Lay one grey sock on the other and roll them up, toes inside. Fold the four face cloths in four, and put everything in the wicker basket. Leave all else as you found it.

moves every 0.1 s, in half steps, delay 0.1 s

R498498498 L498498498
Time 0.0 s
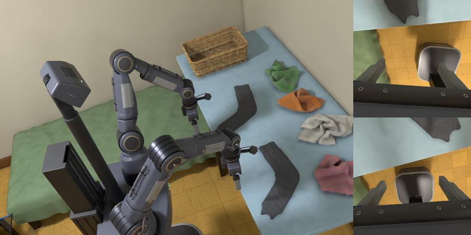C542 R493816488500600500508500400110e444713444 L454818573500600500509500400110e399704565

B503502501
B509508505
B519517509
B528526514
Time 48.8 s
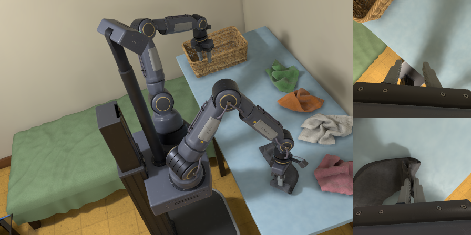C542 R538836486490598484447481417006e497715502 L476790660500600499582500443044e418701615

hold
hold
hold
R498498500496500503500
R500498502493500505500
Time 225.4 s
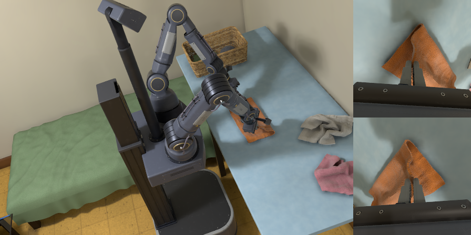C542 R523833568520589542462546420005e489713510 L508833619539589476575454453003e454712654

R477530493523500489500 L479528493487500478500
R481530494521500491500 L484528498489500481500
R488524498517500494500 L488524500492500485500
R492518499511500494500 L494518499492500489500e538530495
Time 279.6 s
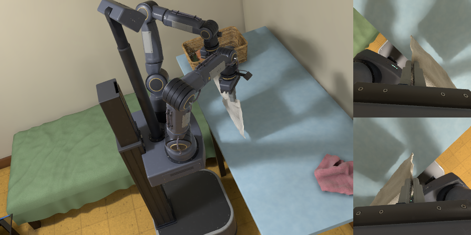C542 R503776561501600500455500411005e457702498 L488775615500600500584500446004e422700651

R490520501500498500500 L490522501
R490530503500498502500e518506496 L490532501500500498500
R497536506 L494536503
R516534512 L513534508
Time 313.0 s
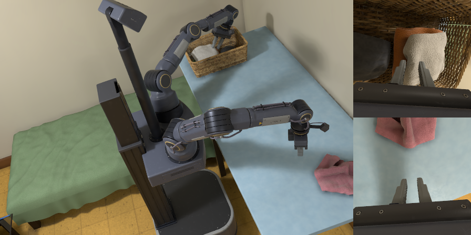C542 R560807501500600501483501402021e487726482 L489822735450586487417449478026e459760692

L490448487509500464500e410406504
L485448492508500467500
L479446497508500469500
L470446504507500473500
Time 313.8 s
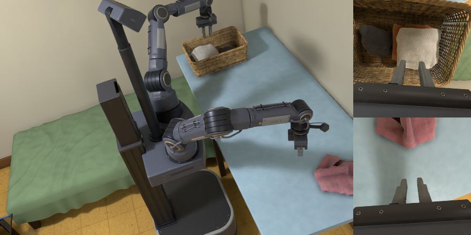C542 R560807501500600501483501402021e487726482 L479800735491600498404491474026e424726688

L473478510503500490500
L485488506
hold
L498498498
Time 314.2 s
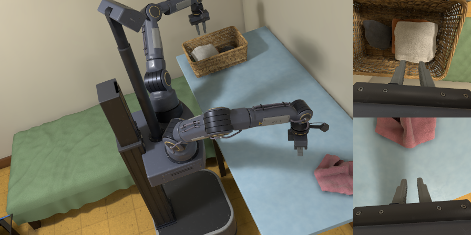C542 R560807501500600501483501402021e487726482 L474795737500600500403500474026e417722685

hold
hold
hold
B500497500
B500488500
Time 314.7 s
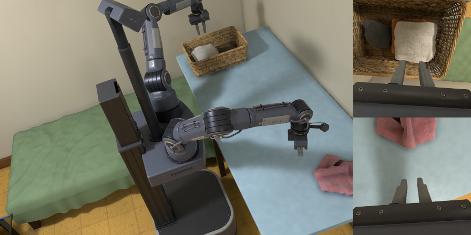C542 R560807501500600501483501402021e487726481 L474795737500600500403499474026e417722684

B500475500
B500461500
B500450500
B500442500
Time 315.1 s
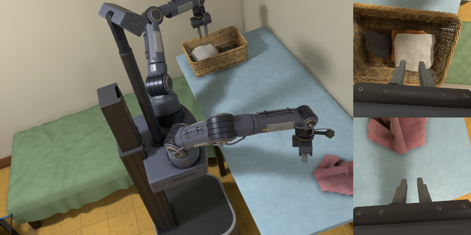C542 R563806489500600500483500402021e490726472 L477795725500600499403499474026e420722675

B500439500
B500437501
B500439501
B500442500
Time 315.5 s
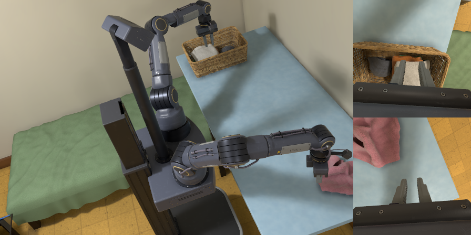C542 R570807464500600501483501402021e496726448 L483795700499600500404499474026e426722651

B500450500
B500461500
B500473500
B500487500
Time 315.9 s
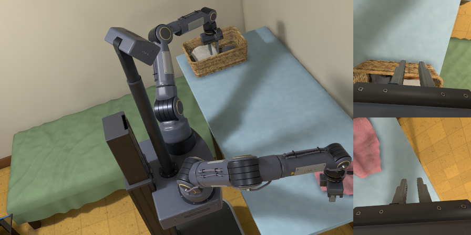C542 R575807444500600501483501402021e502726427 L489795680499600500404499474026e432722630

hold
hold
hold
hold
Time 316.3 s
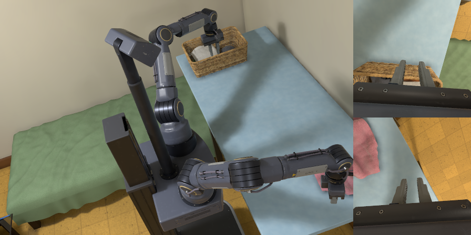C542 R576806444500600501483501401021e503726424 L489795679499600500404499474026e433722627

hold
hold
hold
R499500504500502500532 L502498486500494500526
R498502512500504500500 L508498471500488500500
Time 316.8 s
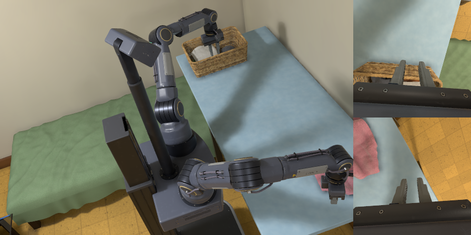C542 R576807443500600501483501402021e503726424 L489795679499600500404499474026e433722627

R496506519500508500500 L516498454500482500500
R497510527500512500500 L522500439500476500500
R498512533502514500500 L529502426500472500500
R498516534502514500500 L529502417500468500500
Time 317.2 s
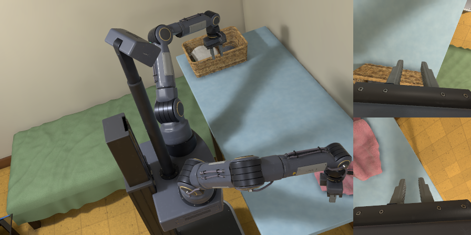C542 R576808447500600501477500403033e504726425 L492795670499600500408499461043e433718623

R499518536500514500500 L531502411500466500500
R499518536500516498500 L530504409500464498500
R500518534500516498500 L530504409500464498500
R498520534500516500500 L530504409500464500500
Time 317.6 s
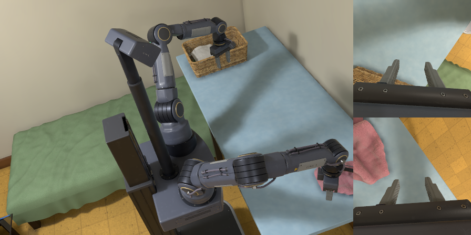C542 R576812455500600501466501406053e507726428 L499796652500600500420500440052e434713616

R500522532502516500500 L530506409500466500500
R502522532502516500500 L531508411500466500500
R502522530500514500500 L529508412500464500500
R502524532500514500500 L530508409498464500500e520500497
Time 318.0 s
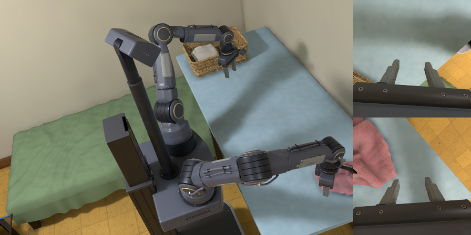C542 R576817462500600502455502411053e510727431 L506798632500600501438500422052e436710612

R502526530500516498500 L530508407498466498500e522502499
R502524530500516498500 L528510410500468498500e528504498
R502526528502514500500 L528512406500468500500
R504528528502512500500 L528514406500468500500
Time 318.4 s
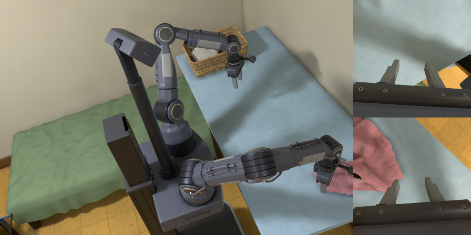C542 R577822469501600501445501416053e514729434 L513800613500600500460500409052e441710611

R506530528502512500500e523522509 L528516406500468500500
R506532528500510498500e524524511 L526516408498468500500
R507534523500510498500 L528518408498468500500
R507534523502510498500 L528518408500468500500
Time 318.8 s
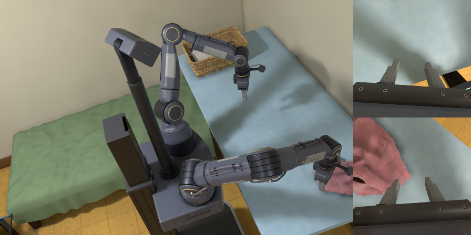C542 R579829475501600502438502421053e519734437 L519804593500600500482500402052e450711609

R509532521502508500500 L525518414500472498500
R507528519502508500500 L520516425500476498500
R504522514 L515512444500480500500
R503514510500504498500 L509508462500486500500
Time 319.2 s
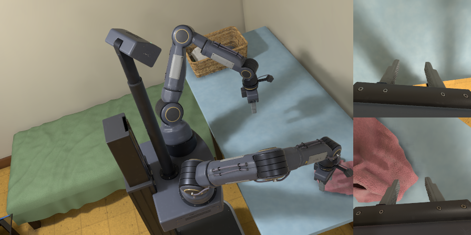C542 R581836479502600503433503426053e523738440 L525808574500600500503500400052e462713605

L504504481
R498500502 L499500494
hold
hold
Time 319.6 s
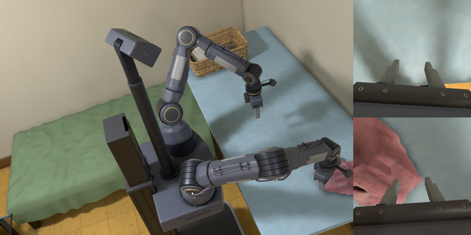C542 R581839481503600502432504427053e524739441 L526809569500600501509501400052e466714603

R498506500
R498514500
R498520498
R498520498
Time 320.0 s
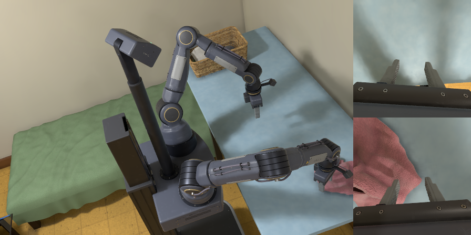C542 R581840481503600503432504427053e525740441 L526809569500600500509500400052e466714603

R498518498
R500516500
R500510500
hold
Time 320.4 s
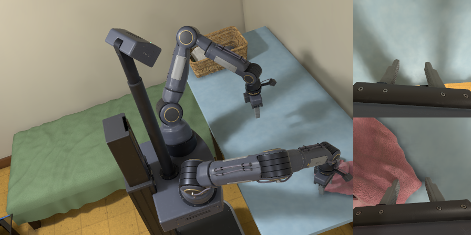C542 R581845480503600502432504427053e526742441 L526809569500600500509500400052e466714603

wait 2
R498502500
R498504500
R498504500
R498504500
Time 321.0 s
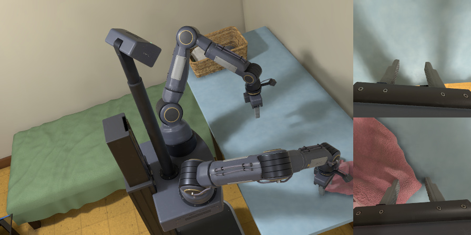C542 R581845480503600503432504427052e526742441 L526809569500600500509500400052e466714603

hold
R498504500
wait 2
R498504502500500502493
R501504504
R503504506
R503504508
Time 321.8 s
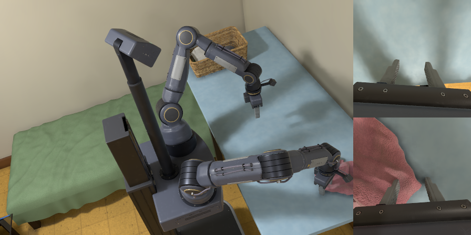C542 R582846481503600503432504427052e527743441 L526809569500600500509500400052e466714603

R503504508498500500493
R503504508
R503504508500500502493
R503504508
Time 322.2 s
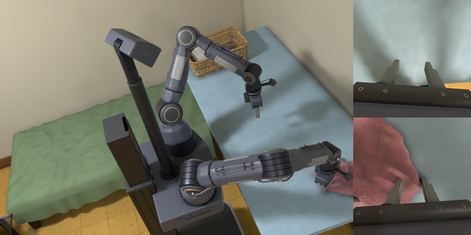C542 R583846482503600503432504427039e528743443 L526809569500600500509500400052e466714603

R503504508500500500493
R505506507
R503506506498498500493
hold
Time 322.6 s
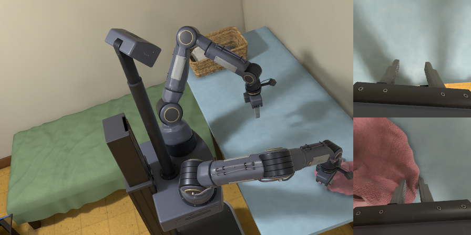C542 R584846484503600503432504427025e528744444 L526809569500600500509500400052e466714603

R496504501500500502493
hold
R496506499500500502496
hold
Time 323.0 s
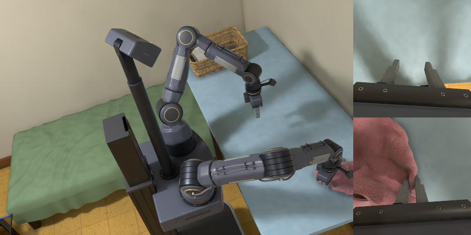C542 R585845484503600503432504427012e529745444 L526809569500600500509500400052e466714603

R496506497498500500497
hold
hold
R491494495
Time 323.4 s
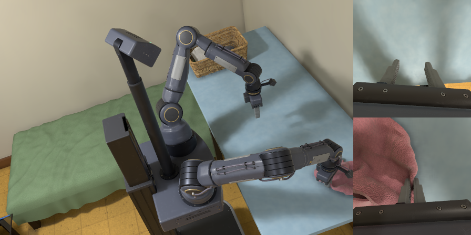C542 R585845484503600503432504427006e529744445 L526809569500600500509500400052e466714603

R483488490500500502497
R470484486500500502504
R460478485
R450478488
